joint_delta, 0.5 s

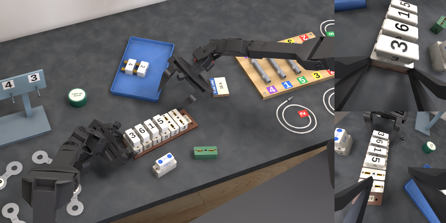R joints 28 34 80 46 48 64, 512 -102 100, 10 66 -74, 86 31 39, 66. L joints 34 42 84 -121 -40 -96, 473 57 19, 4 -69 -72, -100 -5 0, 65. Camera -353 466 1309, 53 -34 -78, -51 -86 3

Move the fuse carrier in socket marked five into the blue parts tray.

R533523510508517771499 L500500500500500500494
